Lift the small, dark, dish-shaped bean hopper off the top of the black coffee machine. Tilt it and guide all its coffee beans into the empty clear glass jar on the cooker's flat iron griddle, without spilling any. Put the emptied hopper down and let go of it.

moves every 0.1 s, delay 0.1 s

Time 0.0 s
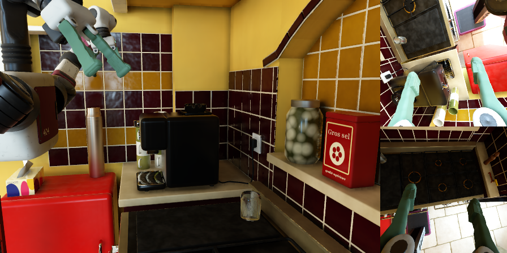C508 R466494372561579489482500402100e400460328 L423490519520597484403518485100e374476550

hold
L501500501500499500500
L507501504500496498500
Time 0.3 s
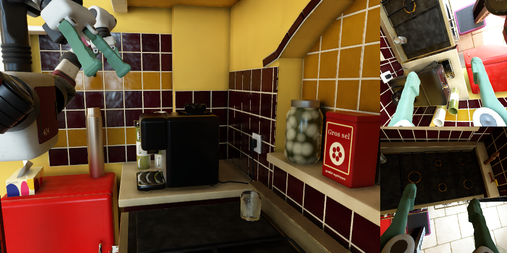C508 R466494372561579489482500402100e400460328 L423490519520597484403518485100e374476550

L516502510499491496500
L527503517498485493500
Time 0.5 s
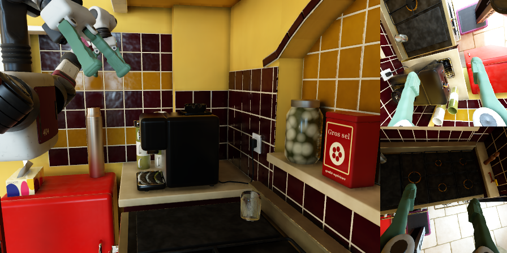C508 R465494371561579489482500402100e400460328 L425490520523596485404520481100e375477551

L538505523497478491500e518516509
L547506529495473489500e521518509
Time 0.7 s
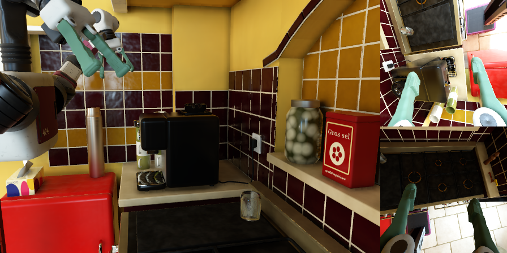C508 R465494371561579490482500402100e400460328 L432491524530594487409525468100e378480552

L554506533494469488500e526523509
L559506536492465487500e531525507
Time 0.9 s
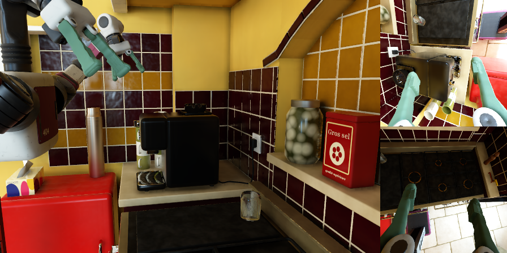C508 R466494372561579490483500402100e400460328 L443493531540591490420529448100e382484554

L562508537490462486500e533525505
L563510538488461486500
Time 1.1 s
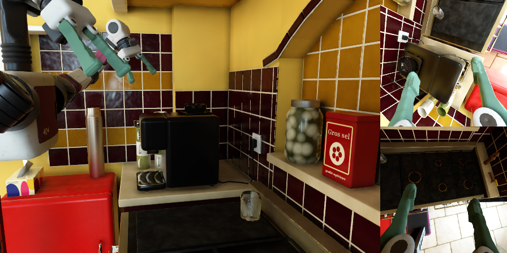C508 R466494372561579490483500402100e401460328 L456494539550586496440531426100e389489556

L561512537487461487500
L557515534487462488500
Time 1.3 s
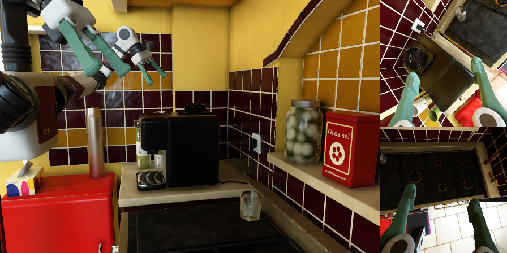C508 R466494372561579490483500402100e400460328 L469497548558581504467527410100e397495556

L552517530488465489500
L546517525490469490500
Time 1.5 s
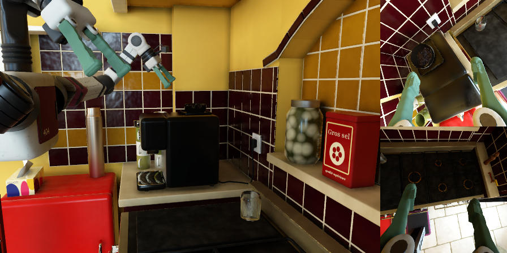C508 R466494372561579489482500402100e400460328 L481501555562577512496519402100e406500555

L538516519492473492500
L530515514493477493500
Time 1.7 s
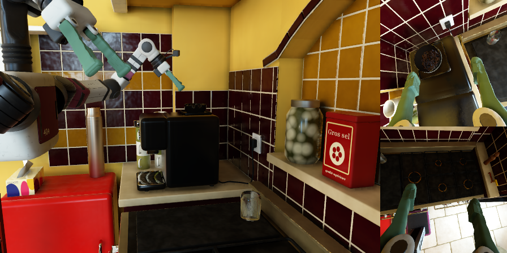C508 R466494372561579489482500402100e400460328 L489504559563575518513513402100e413505553

L522511510495483494500
L514507506497489496500
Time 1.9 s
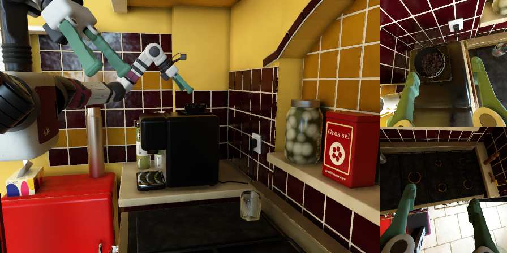C508 R466494372561579489482500402100e400460328 L497508562563573526534505406100e418508551

L507504503499494498500
hold
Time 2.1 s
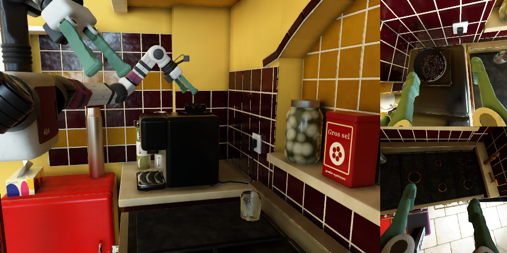C508 R466494372561579489482500402100e400460328 L500509563562573529540502408100e421509550

hold
hold
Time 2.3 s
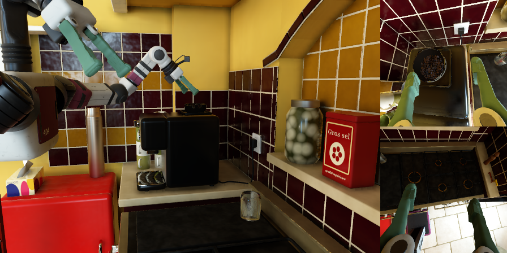C508 R466494372561579489482500402100e400460328 L500510564562572530541503409100e421510549

hold
L502503501500500500460
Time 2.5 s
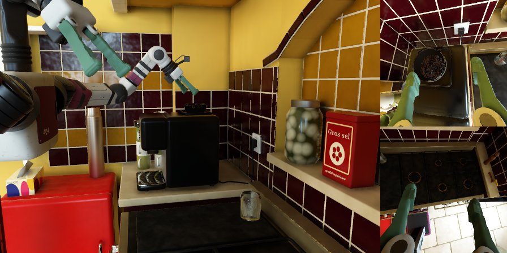C508 R466494372561579489482500402100e400460328 L500510564562572530541503409100e421510550

L505507503500500500460
L510514505500500500460
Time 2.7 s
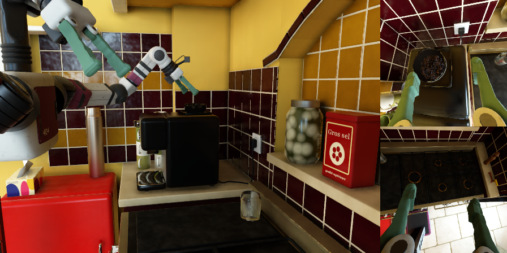C508 R466494372561579489482500402100e400460328 L500510564562572530541503409100e421510549

L513519506500500500460
L514520506500500500460
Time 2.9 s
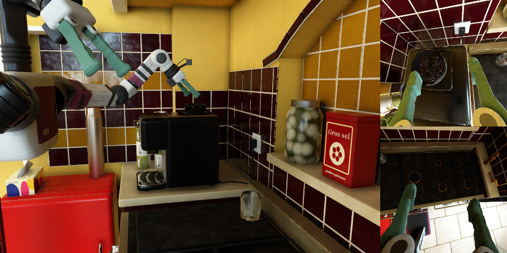C508 R466494371561579489482500402100e400460328 L503514565562572530541503409087e422511549

L514519506500500500460
L511516505500500500460
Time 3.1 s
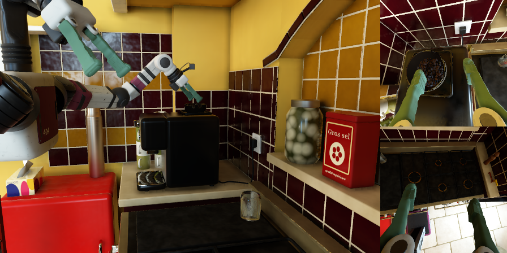C508 R466494372561579489482500402100e400460328 L506519567562573530541503409069e423513548

L509513504500500500461
L507511504
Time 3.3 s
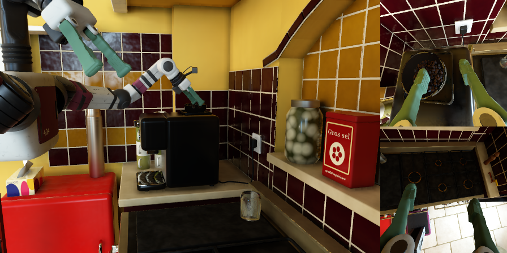C508 R466494372561579489482500402100e400460328 L508522568562573530541502409059e425515547

L506510503
L505508502
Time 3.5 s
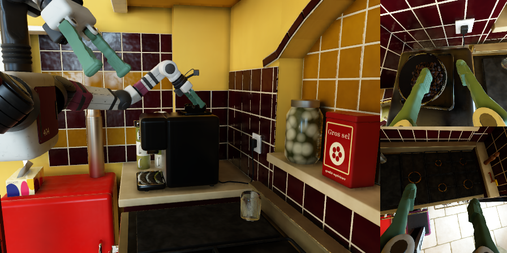C508 R466494372561579489482500402100e400460328 L510524568562573530541503409050e426516546

L503504501
L501502501
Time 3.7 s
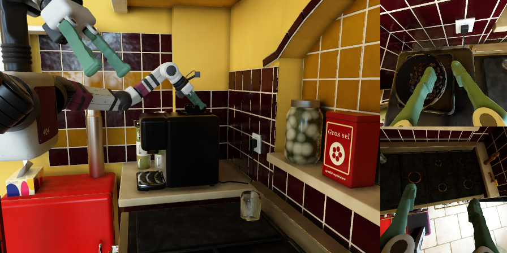C508 R466494372561579489482500402100e400460328 L511526569562573530541503409028e426517546

hold
hold
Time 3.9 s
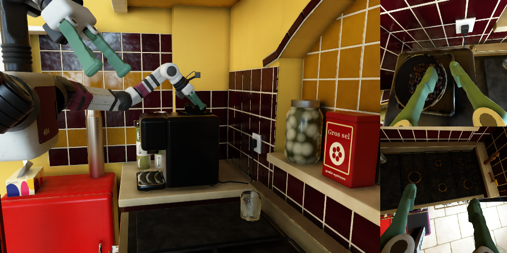C508 R466494372561579489482500402100e400460328 L511526569562573530541503409026e426517546

L500499499500500500474
hold
hold
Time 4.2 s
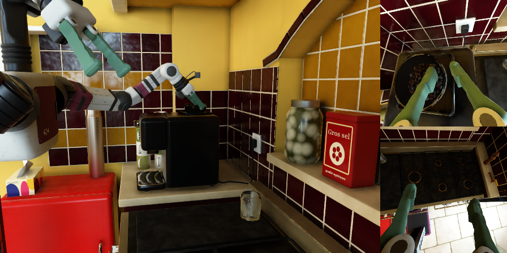C508 R466494372561579489482500402100e400460328 L511526569562573530541503409026e426517546

L500500500
hold
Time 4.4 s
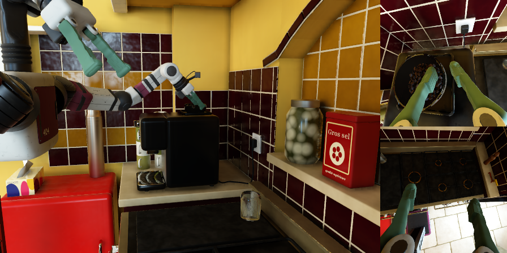C508 R466494372561579489482500402100e400460328 L511526569562573530541503409026e426517546

hold
hold
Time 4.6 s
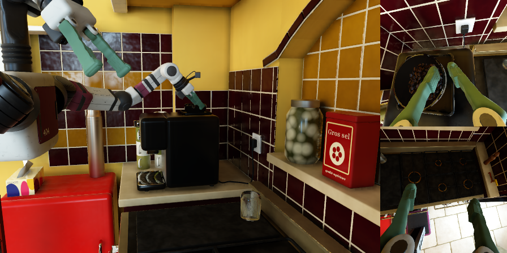C508 R466494372561579489482500402100e400460328 L511526569562573530541503409013e426517546

hold
hold
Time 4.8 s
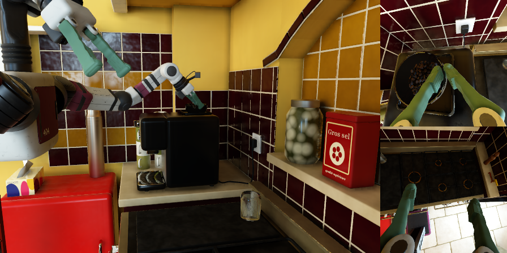C508 R466494372561579489482500402100e400460328 L511526569562573530541503409002e426517546

hold
hold
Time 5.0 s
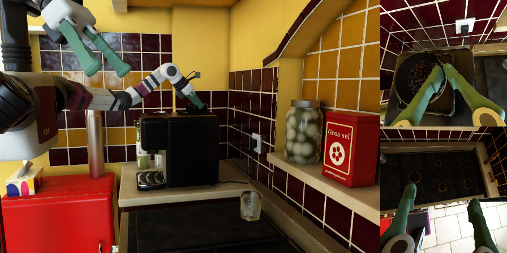C508 R466494372561579489482500402100e400460328 L511526569562573530541503409002e426517546

hold
hold
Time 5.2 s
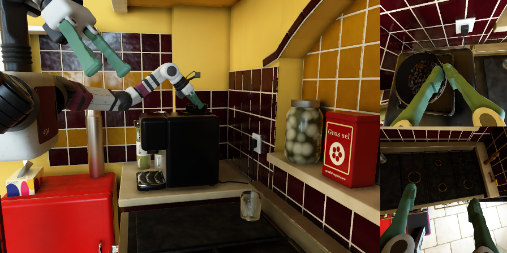C508 R466494372561579489482500402100e400460328 L511526569562573530541503409001e426517546

hold
L500497500
L500494499
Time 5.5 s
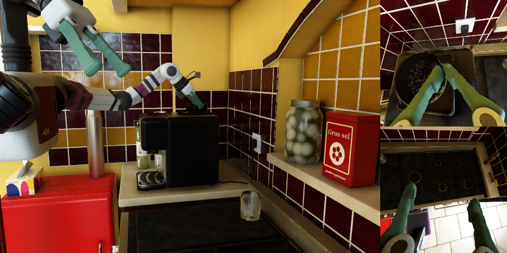C508 R466494372561579489482500402100e400460328 L511526569562573530541503409001e426517546

L501488496500501500500
L503484492501502499500
